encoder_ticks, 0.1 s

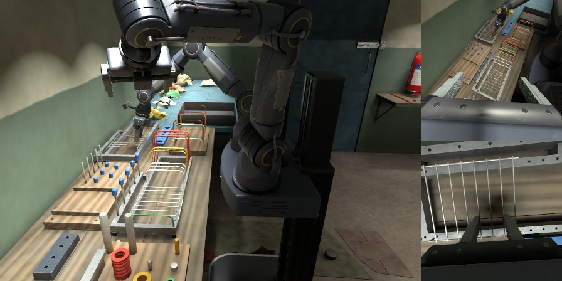R joints 6 45 -9 84 -18 34 -1, 593 -307 914, 26 0 -97, 0 -100 0, 46. L joints 26 -1 -10 76 33 104 -99, 364 349 1308, 28 -71 -64, -93 -37 0, 110. Torso joints 568. Base. Camera 180 951 1445, 4 -92 -39, -100 -4 0
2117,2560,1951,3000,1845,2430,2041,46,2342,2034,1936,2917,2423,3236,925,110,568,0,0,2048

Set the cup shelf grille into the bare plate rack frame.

2120,2566,1952,3000,1845,2422,2040,36,2342,2034,1936,2917,2423,3236,925,110,568,0,0,2048
